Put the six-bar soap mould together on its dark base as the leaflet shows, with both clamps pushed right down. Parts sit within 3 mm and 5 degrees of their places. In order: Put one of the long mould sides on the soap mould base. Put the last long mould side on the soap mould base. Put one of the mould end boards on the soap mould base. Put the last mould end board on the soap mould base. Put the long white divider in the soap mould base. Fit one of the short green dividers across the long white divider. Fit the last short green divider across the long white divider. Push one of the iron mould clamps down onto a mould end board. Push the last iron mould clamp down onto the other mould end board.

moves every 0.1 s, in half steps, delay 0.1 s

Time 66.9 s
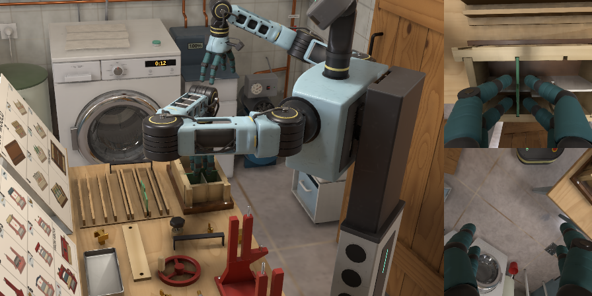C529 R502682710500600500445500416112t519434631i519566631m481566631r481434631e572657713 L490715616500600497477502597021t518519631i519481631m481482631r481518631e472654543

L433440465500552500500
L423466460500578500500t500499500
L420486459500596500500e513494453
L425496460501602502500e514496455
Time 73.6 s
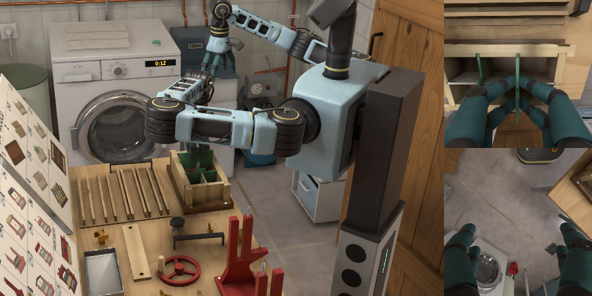C529 R502682710500600500445500416112t519434631i519566631m481566631r481434631e572657713 L487714631500600497474503597000t519506630i519492631m481493631r481506631e471652558

L501512497
L501512497
L502514499
L502514499
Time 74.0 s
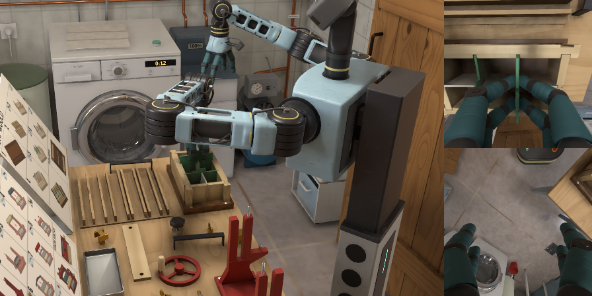C529 R502682710500600500445500416112t519434631i519566631m481566631r481434631e572657713 L487717631500600497474503597000t519506630i519492631m481493631r481506631e471653558

L502514499
L501514497
L501514497
L501512497
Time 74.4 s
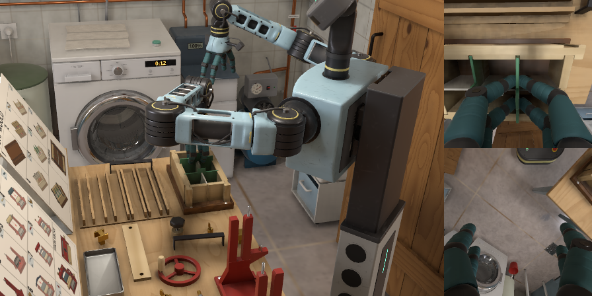C529 R502682710500600500445500416112t519434631i519566631m481566631r481434631e572657713 L487719631500600497474503597000t519506630i519492631m481493631r481506631e471654558

L502512499
L502512499
L502514499
L502512499
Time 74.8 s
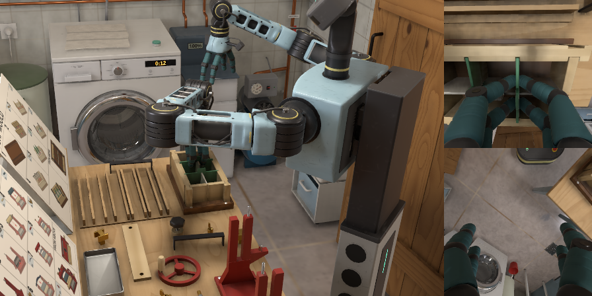C529 R502682710500600500445500416112t519434631i519566631m481566631r481434631e572657713 L487721631500600497474503597000t519506630i519492631m481493631r481506631e471655559

hold
Lt500480489i501532478r501470478
L501504497
hold
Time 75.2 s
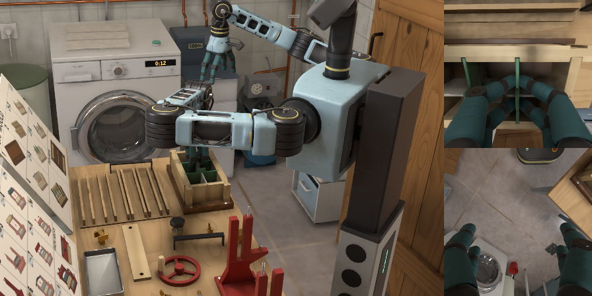C529 R502682710500600500445500416112t519434631i519566631m481566631r481434631e572657713 L487722631500600497474503597000t519506630i519493631m481493631r481506630e471656559

hold
L502502499t500490495i500518491m500517491r500483491
L502500499t500499500i500499500m500499500r500500501
L502498499t500502500i500498500m500498500r500502500
L502494499t500504500i500496500m500496500r500504500
L502476499t500511500i500490500m500490500r500511500
L499450498t500521499i500481499m500481499r500520499
L482422503t500516500i500485500m500485500r500516500
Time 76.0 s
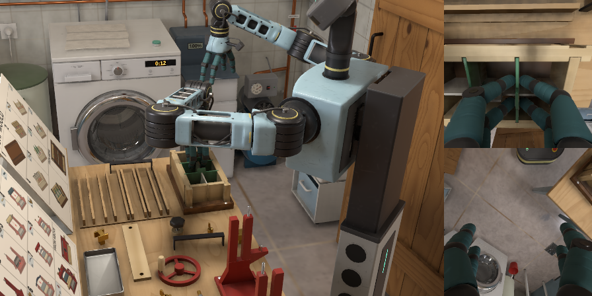C529 R502682710500600500445500416112t519434631i519566631m481566631r481434631e572657713 L487720631500600497474503597012t519514631i519486631m481486631r481513631e471654558

L458408509t500509500i500491500m500491500r500510500
L422420521500502500500
L391444530
L372470536502502499500
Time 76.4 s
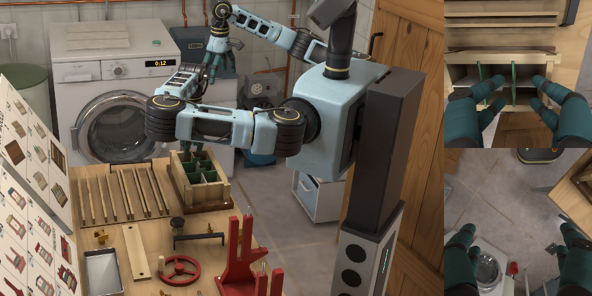C529 R502682710500600500445500416112t519434631i519566631m481566631r481434631e572657713 L481708633500600497475503597036t519526631i519474631m481474631r481526631e471650558

L364488537503504501500
L361504536
L363520535503504503500
L375546532503504503500
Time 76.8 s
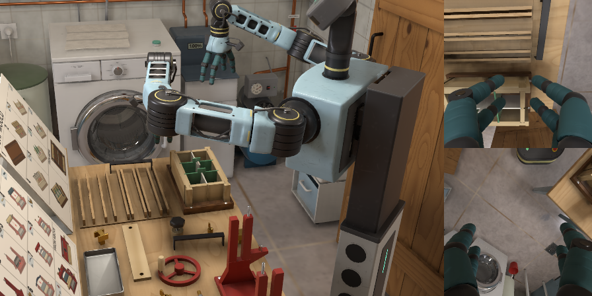C529 R502682710500600500445500416112t519434631i519566631m481566631r481434631e572657713 L458704640502600498477503597036t519526631i519474631m481474631r481526631e472650565

L390572528
L420588520504502505500
L448590511
L476576504
